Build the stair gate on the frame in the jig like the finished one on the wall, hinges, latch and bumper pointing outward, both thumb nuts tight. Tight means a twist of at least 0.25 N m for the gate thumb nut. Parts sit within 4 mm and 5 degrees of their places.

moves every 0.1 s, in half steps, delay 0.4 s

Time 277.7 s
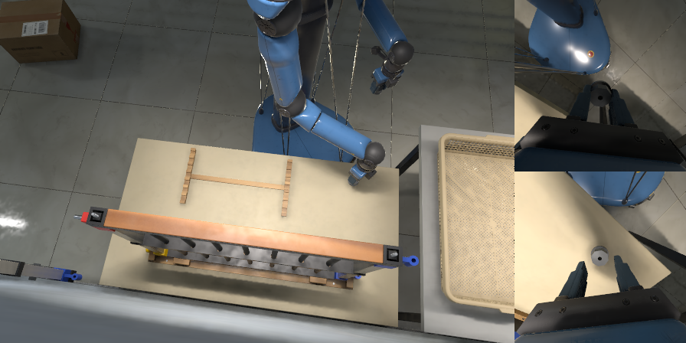C570 R590840363500600500575500566050e523759400 L611810442497600507593500536034e583738511

R502536497
R501532498
R499528502
R499524502
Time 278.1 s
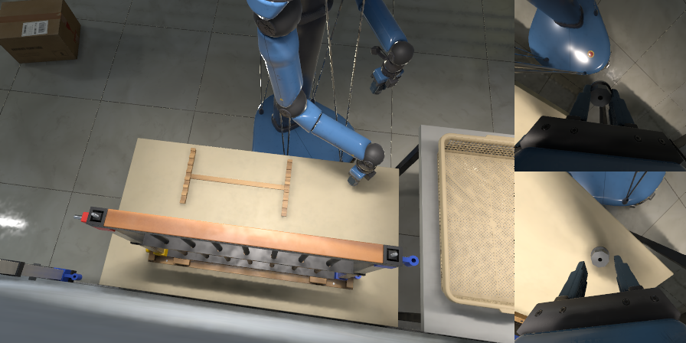C570 R590843363500600500575500566050e524759400 L611809442497600507593500536034e583738511

R500514500498498499500
hold
R499500502500500500500
R499500502500500500460
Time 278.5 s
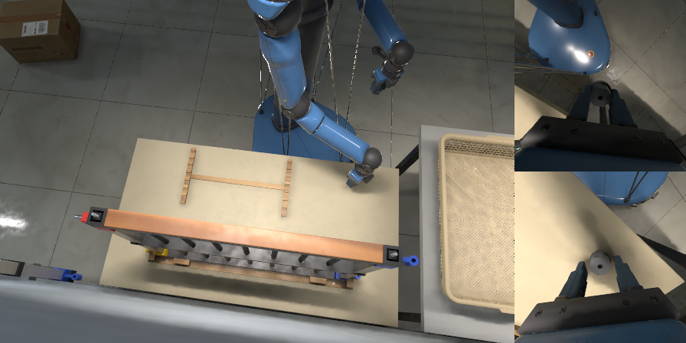C570 R590850363500600501575500566050e527758398 L611809442497600507593500536034e583738511

R500498500500500500460
R500498500500500500460
hold
R500500500500500500463
hold
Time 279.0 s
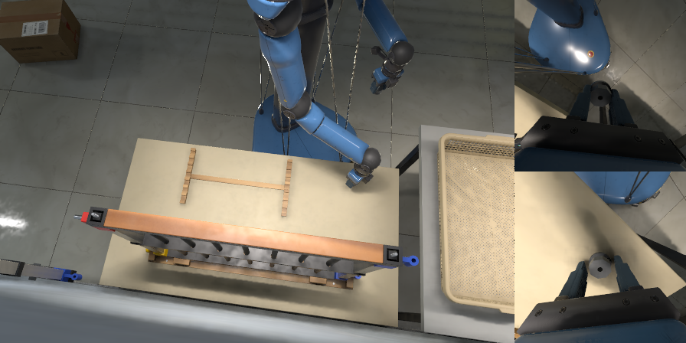C570 R590851363500600500574500567050e526758398 L611809442497600507593500536034e583738511

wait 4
R501502498
hold
hold
hold
R500478500
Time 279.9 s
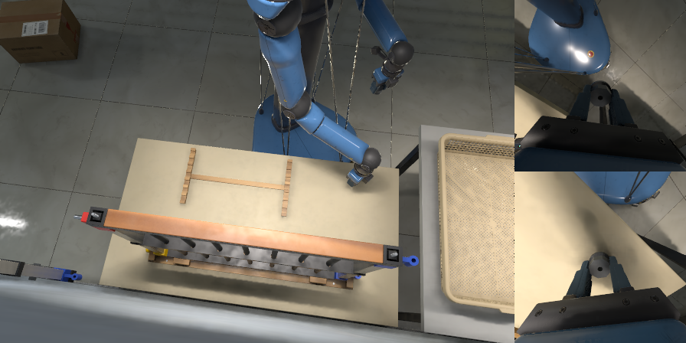C570 R590851363500600500574500567034e527758398 L611809442497600507593500536034e583738511

R500454500
R500448500
R500456500
R500474500
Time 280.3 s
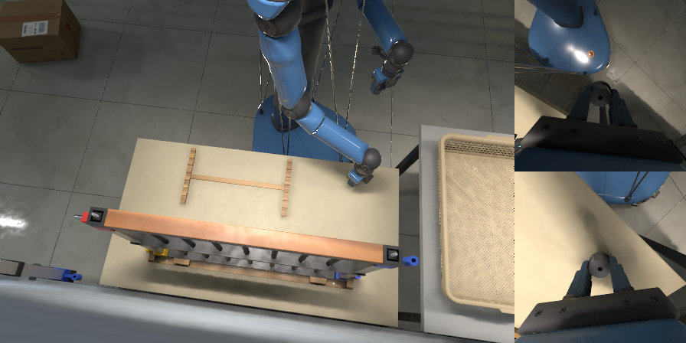C570 R590849363500600500575500567034e526759399 L611809442497600507593500536034e583738511

R500492500
hold
hold
R500498500
